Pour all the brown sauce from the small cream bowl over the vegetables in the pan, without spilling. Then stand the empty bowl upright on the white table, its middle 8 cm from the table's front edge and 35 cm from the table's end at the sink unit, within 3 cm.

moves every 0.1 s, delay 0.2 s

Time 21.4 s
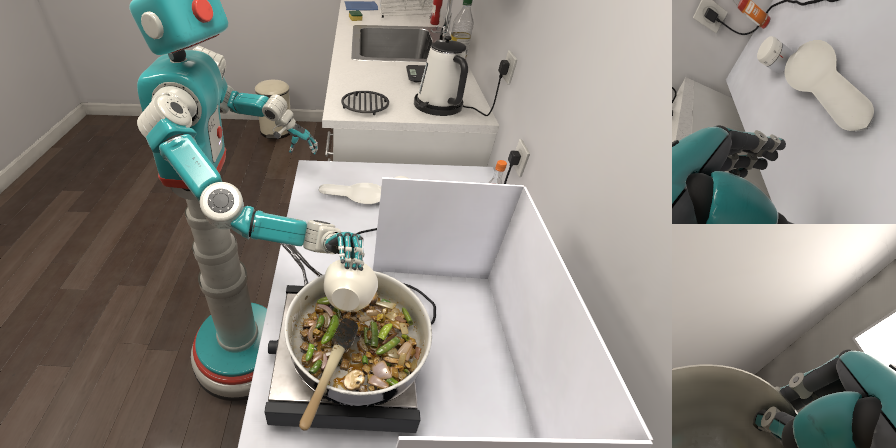C542 R509632370517505402549413503000t511526582i514533583m503531581r492526579l483530572e442632411 L473676535500600500400500505063t510508581i514431582m503430583r492430580l481431568e406642559

Rt503536470i495473480m501486490r501499500
hold
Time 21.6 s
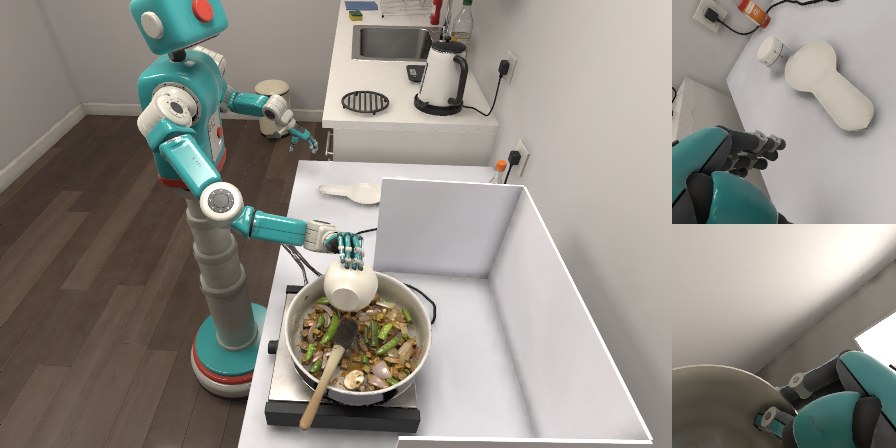C542 R509632370517505402549413503000t511526582i514533583m503531581r492526579l483530572e442632411 L473676535500600500400500505063t510508581i514431582m503430583r492430580l481431568e406642559

R498500500501500500500
R497502496506501499500
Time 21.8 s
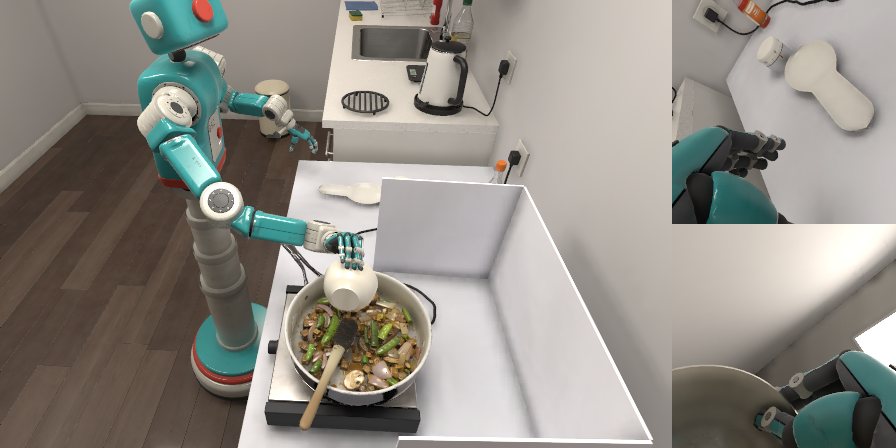C542 R509632370517505402549413503000t511526582i514533583m503531581r493526579l483530572e442632411 L473676535500600500400500505063t510508581i514431582m503430583r492430580l481431568e406642559

R496505491512503497500
R495507487516504496500
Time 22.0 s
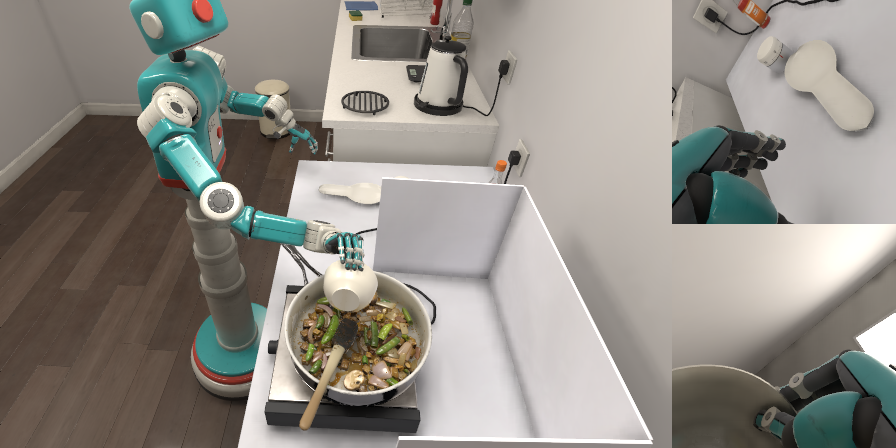C542 R509632369516507402549413502000t511526582i514533583m503531581r493527579l483530572e442632411 L473676535500600500400500505063t510508581i514431582m503430583r492430580l481431568e406642559

R495508486518503496500
R494508486519503496500
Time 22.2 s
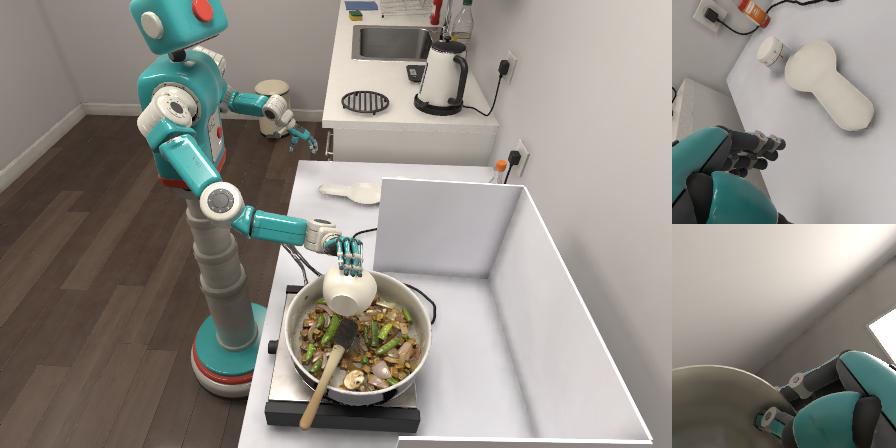C542 R509634367514516402546412492000t511526582i514533583m503531581r493527579l483530572e442632411 L473676535500600500400500505063t510508581i514431582m503430583r492430580l481431568e406642559

R493508486519504496500
R493506486518505495500
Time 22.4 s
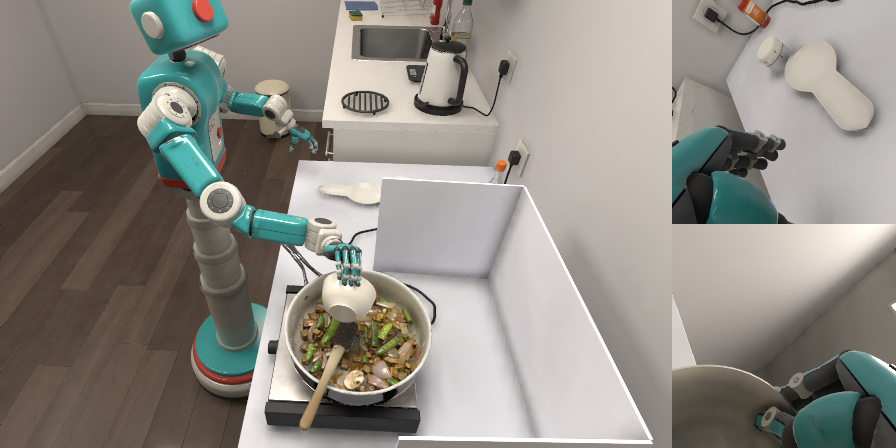C542 R508636364513529405544412479000t511526582i514533583m503531581r493527579l483530572e443632411 L473676535500600500400500505063t510508581i514431582m503430583r492430580l481431568e406642559

R493504487518505495500
R492501488518506494500
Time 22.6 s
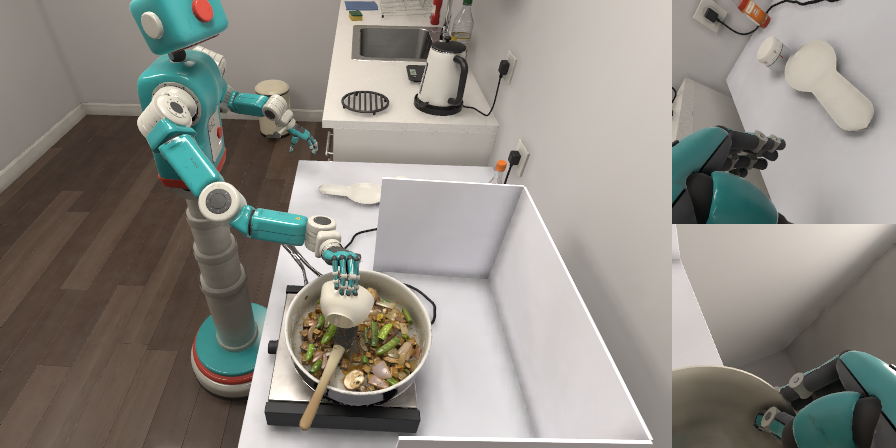C542 R507638361511541410540415466000t511526582i514533583m503531581r493527579l483530572e443631411 L473676535500600500400500505063t510508581i514431582m503430583r492430580l481431568e406642559

R491498489517505494500
R492495493517501495500e496493491
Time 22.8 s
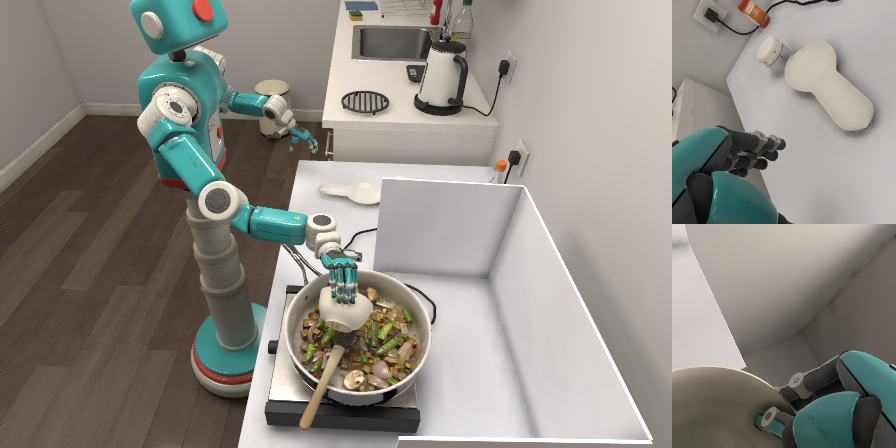C542 R505640358509553415535419453000t511526582i514533583m503531582r493527580l483530572e443630410 L473676535500600500400500505063t510508581i514431582m503430583r492430580l481431568e406642559

R494493499517497495500
R494492507517494495500
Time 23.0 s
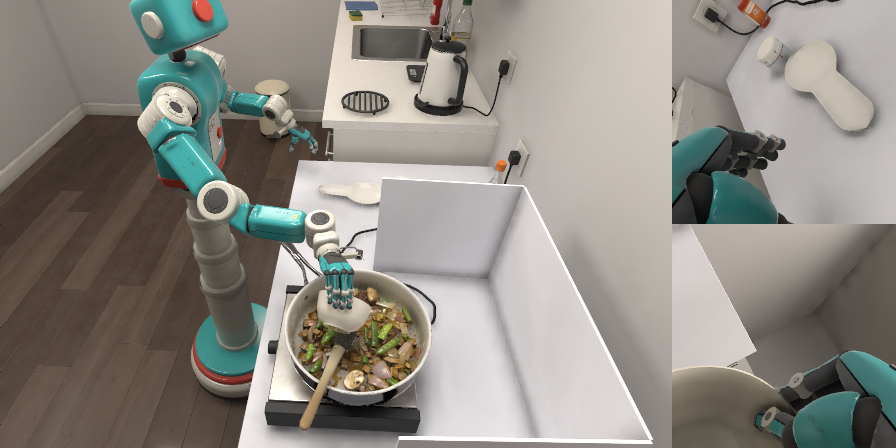C542 R504640356509562422530424443000t511526582i514533583m503531582r493527580l483530572e443629410 L473676535500600500400500505063t510508581i514431582m503430583r492430580l481431568e406642559

R495491514516492495500
R495492522516491495500
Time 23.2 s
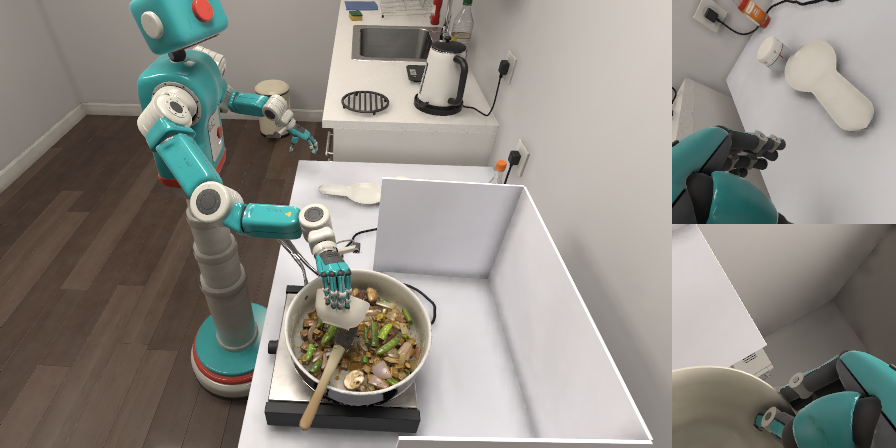C542 R503638356514571431530431434000t511526582i514533583m503531582r493527580l483530572e441628407 L473676535500600500400500505063t510508581i514431582m503430583r492430580l481431568e406642559

R495494528517491496500
R495496535518492497500
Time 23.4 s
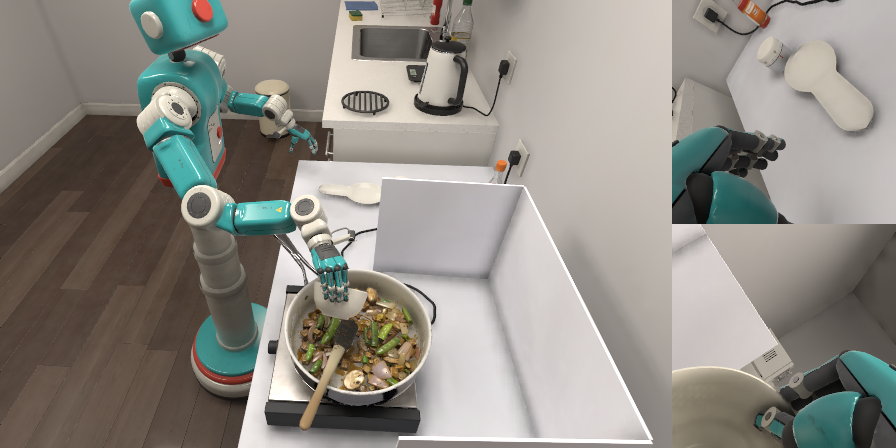C542 R503637359521578441531437429000t511526582i514533583m503531582r493527580l483530572e438628405 L473676535500600500400500505063t510508581i514431582m503430583r492430580l481431568e406642559

R496498540518492497500
R495500545518492498500e495506501
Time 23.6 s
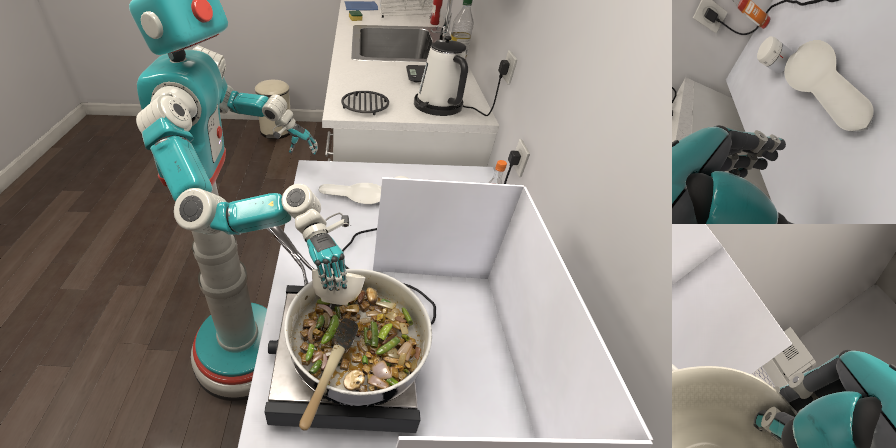C542 R502636366526584453535446423000t511526582i514533583m503532582r493527580l483530572e434629403 L473676535500600500400500505063t510508581i514431582m503430583r492430580l481431568e406642559

R494501549517493498500
R494503552517494499500
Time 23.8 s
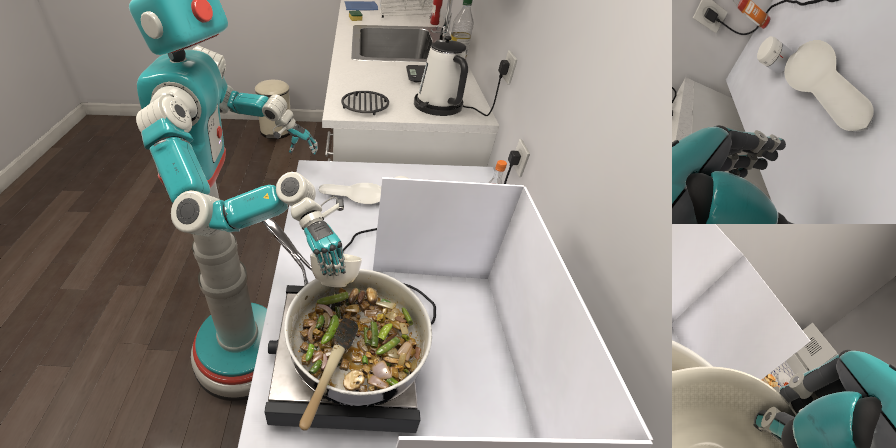C542 R501636375530589466538456419000t511526582i514533583m503532582r493527580l483530572e433631403 L473676535500600500400500505063t510508581i514431582m503430583r492430580l481431568e406642559

R495505553517494499500
R494507553516494499500
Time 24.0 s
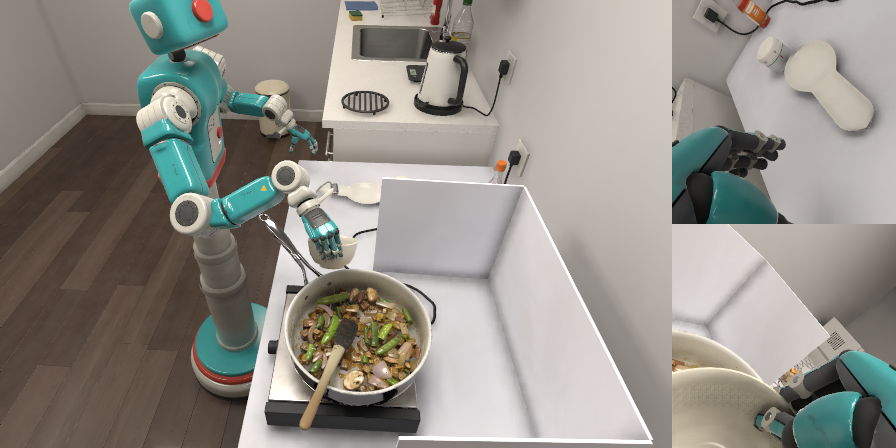C542 R500637386533592478542465416000t511526582i514533583m503532582r493527580l483530572e432632404 L473676535500600500400500505063t510508581i514431582m503430583r492430580l481431568e406642559

R494509552516495500500
R493510552515496500500r500497498
